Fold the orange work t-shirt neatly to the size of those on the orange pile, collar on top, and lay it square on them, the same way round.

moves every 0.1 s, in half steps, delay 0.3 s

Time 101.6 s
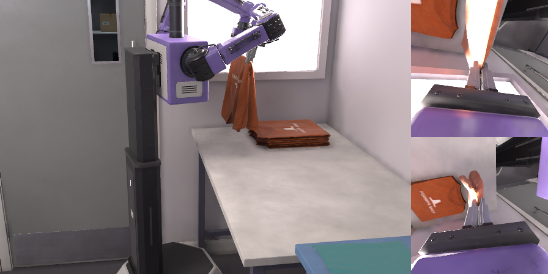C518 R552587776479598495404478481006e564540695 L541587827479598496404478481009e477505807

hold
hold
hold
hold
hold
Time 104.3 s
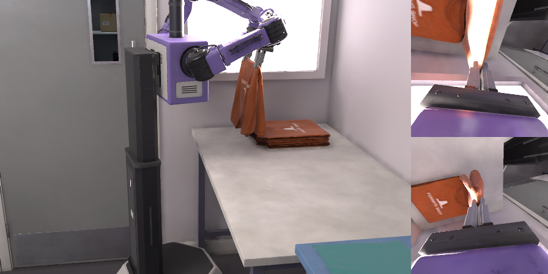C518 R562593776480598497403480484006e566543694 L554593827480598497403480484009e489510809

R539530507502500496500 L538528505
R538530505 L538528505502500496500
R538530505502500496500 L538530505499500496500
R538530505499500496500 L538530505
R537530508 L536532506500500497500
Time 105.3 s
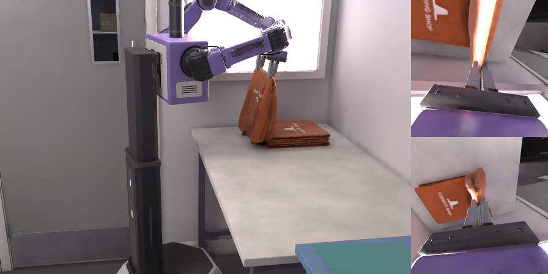C518 R578605779484599497403484484006e568552698 L570605829484599497403483484009e503520812

R536534506502500496500 L536532506499500496500
R535532507 L535534505
R533532506500500497500 L535534505499500496500
R535532505499500496500 L535534505
R535532505 L535532505502500496500
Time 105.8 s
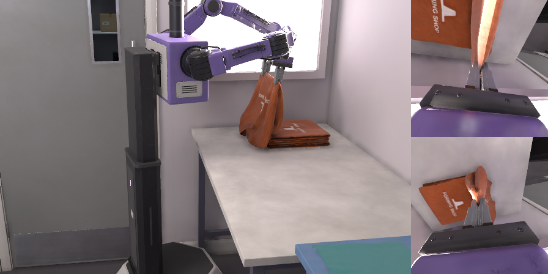C518 R585611780485599498402485484006e569557701 L577611830485599498402485484008e510527813

R535534505 L535532505
R536534506502500496500e502530516 L535534505
R533532506 L533532506500500497500
R531530505 L531530505499500496500
R527526503500500497500 L527526503
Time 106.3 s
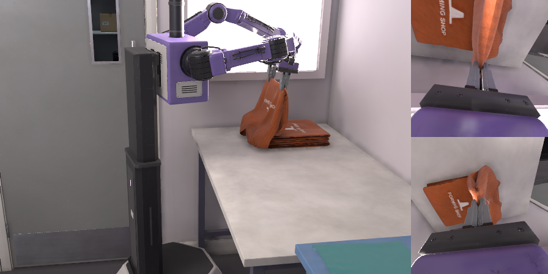C518 R593619781487599498402487484006e569561704 L585619832487599498402487484008e516535814

R522524504 L524524503
R520520503500500497500 L520522503500500497500
R517518503500500497500 L518518502
R514514502 L516514501
R511510502 L511510502
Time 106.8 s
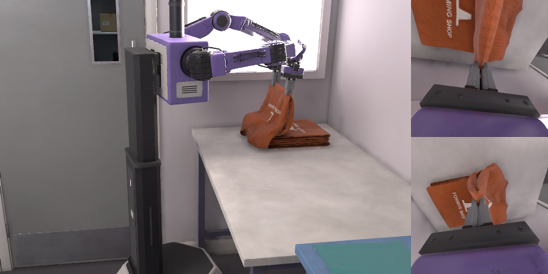C518 R600625782489599498402489484006e569566708 L591625833489599498402489484008e520544816

L506506501
hold
hold
hold
hold
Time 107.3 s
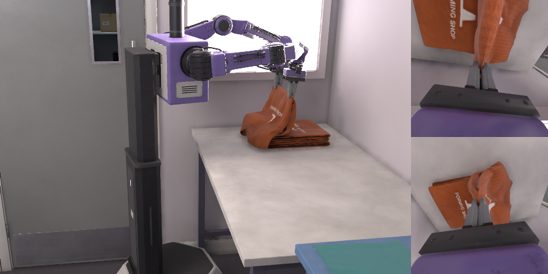C518 R603628783490599498402490484006e569568710 L594628833490599498402490484008e522548816

R500500500
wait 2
R497500500
R496500498 L496500498 B502500500
R492500496 L490500497 B504500500
R489500495 L488500496 B506500500
R487500495 L486500498 B507500500
R482500495 L482500495 B508500499
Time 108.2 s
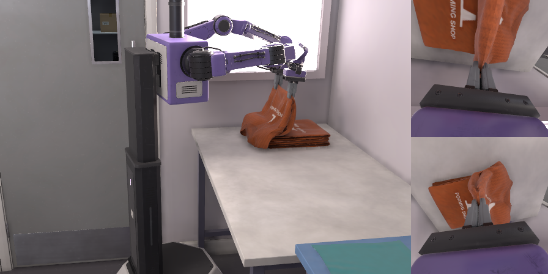C518 R602628783490599498402490484006e569568710 L594628833490599498402490484008e522548816

R478498493 L480498492 B509500499
R476498490 L474498491 B511500499
R473498490 L473498490 B512500499
R471500491e505498477 L469500490 B513500499
R469500490e507502478 L468500489 B514500499
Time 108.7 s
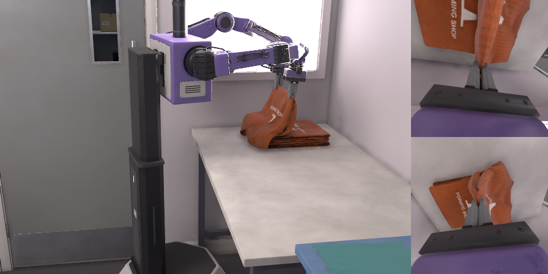C518 R603628783490599498402490484006e573567708 L595628834490599498402490484008e524544817

R466500490e505498477 L464500491 B515500499
R462500488e504492475 L463500489 B516500499
R462500488e504492478 L460500489500498500500 B516500499
R461500486500498500500 L459498487 B516500498
R459498487 L459498487 B517500498
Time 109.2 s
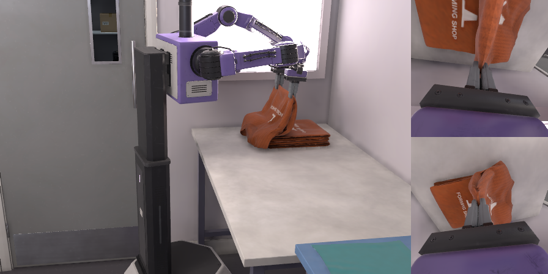C518 R604628783490600498402490484006e581566705 L596628834490600498402490484008e528537817

R459498487 L459498487 B517500499
R460500489 L458500488 B517500499
R460500489 L458500488 B517500499
R460500489 L458498488 B517500498
R459498487e502498482 L460498489 B516500499
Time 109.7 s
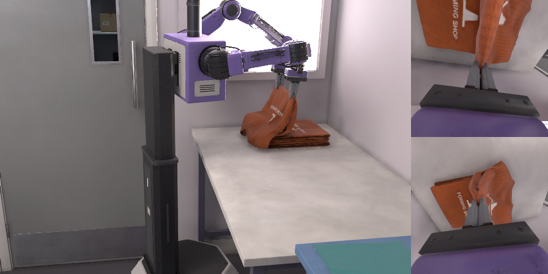C518 R604628783491600499402490484006e590564703 L596628834490600498402490484008e532530818

R462500488 L460498489e479476498 B515500499
R462500488 L463498489500498500500e479478498 B515500499
R466500490 L463500489e479480498 B514500499
R467498491500498500500 L467500491 B513500499
R470498492 L468500493 B512500499
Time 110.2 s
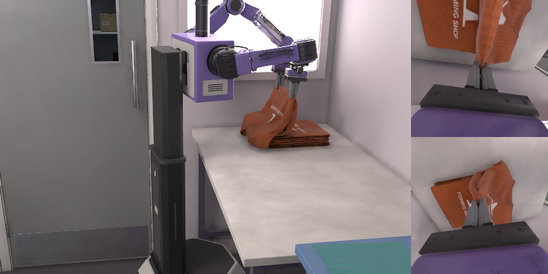C518 R605628783490600499402490484006e598563701 L597628834490600498402490485008e536524819

R471498491 L471498491 B511500499
R475500493 L474498491 B510500499
R478500493 L478500493 B509500499
R482500495 L480500497 B507500499
R486500498 L483500497 B505500500
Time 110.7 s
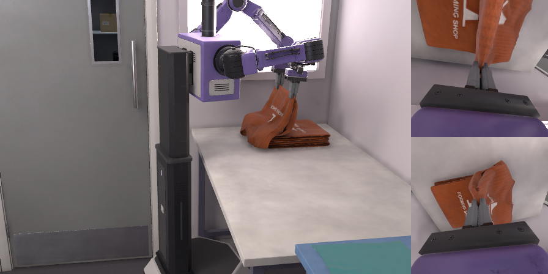C518 R605628783490600499402490484006e604562701 L596628834490600498402490484008e538520820

R489498498 L486498498500498500500 B504500500
R490498497
hold
L497500500
hold
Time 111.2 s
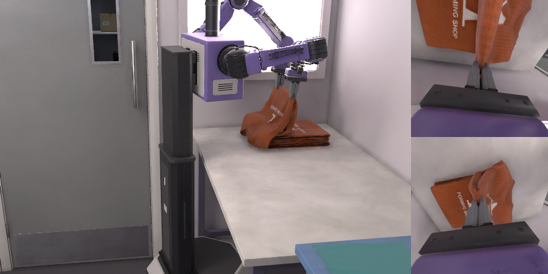C518 R605628783490600499402490484006e607561701 L596628834490600498402490484008e540518821

hold
hold
hold
hold
hold
R503502500 L503502500
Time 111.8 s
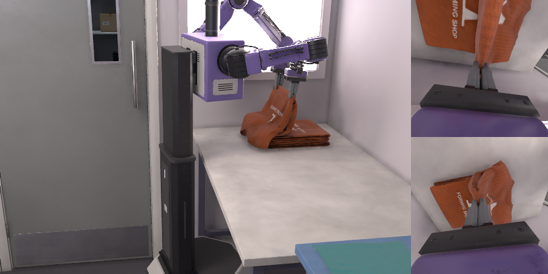C518 R604628783490600499402490484006e607561701 L596628834490600498402490484008e540518821

R506506501 L506506501
R508510501500498500500 L510510500
R511514502 L513514501
R517518503 L516516501
R520520503 L520520503
R523524505500500497500 L522524504500500497500
R525528504 L525528504
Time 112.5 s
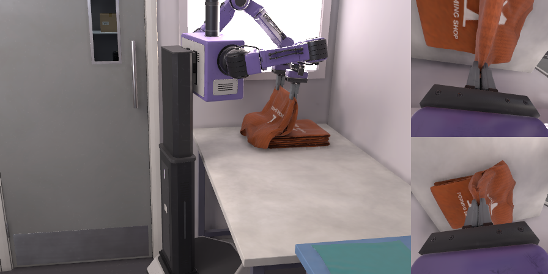C518 R606630783490599498402490483006e607561701 L597630834490599498402490484008e541520821

R528530505 L528530505
R531530505 L531530505
R532532504e503528508 L531532505
R532532504 L531532505500500497500
R531532505500500497500 L531534505
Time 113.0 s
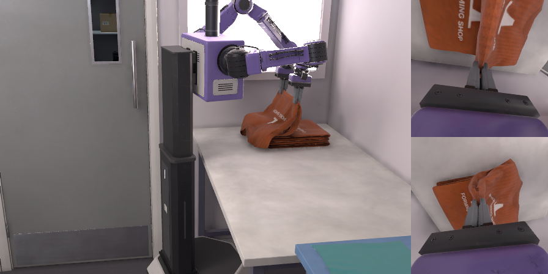C518 R611635784491600498402491483006e608564703 L602635835491600498402491484008e546524822

R531532505 L532532504
R531532505 L532532504
R531534505 L532532504
R532532504 L531532505500500497500
R531532505500500497500 L530532504
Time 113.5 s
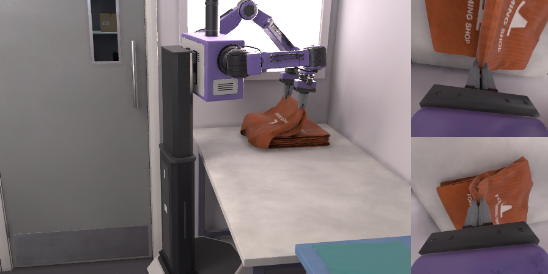C518 R617642785492600498402491483006e608569705 L609642836492600498402492484008e552531823

R531532505 L530532504
R531532505 L530532504
R531532505e497528510 L531534505
R531532505 L531534505500500497500
R531532505 L532534504
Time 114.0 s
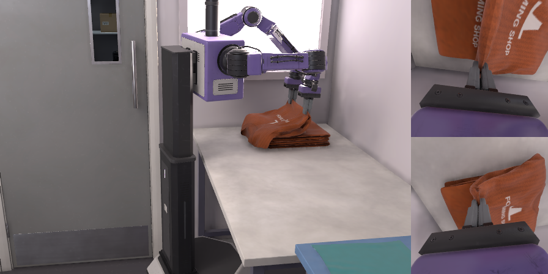C518 R624649786493600498402492483006e608573708 L615649837492600499402492484008e557539824

R532532504500500497500 L532532504
R532532504 L532532504
R531534505 L531532505
R532532504 L532532504500500497500
R531532505 L532532504
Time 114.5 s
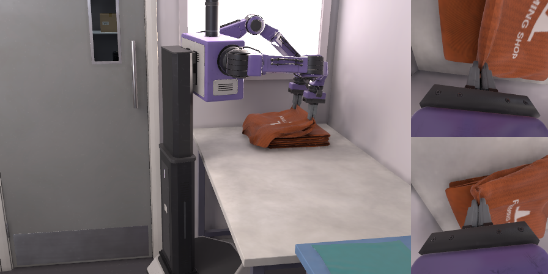C518 R630656787493600498402493483006e607579711 L622656838493600499402493483008e561548825

R531532505500500497500 L530532504
R530530504 L530530504
R527528503 L527528503
R524524503 L525524504500500497500
R521522505 L521522502
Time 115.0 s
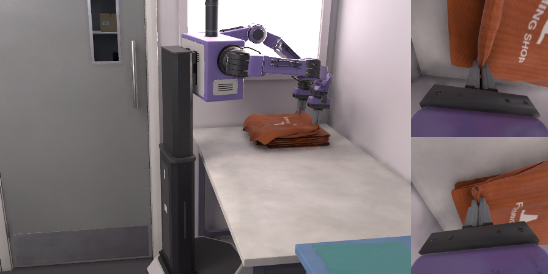C518 R637663788494600498402493483006e606583716 L628663839494600499402494483008e564559826

R518518505500500497500 L518518502
R514514502 L514514502
R511510502 L511512502
R507508500502502499500 L508506501500500497500
hold
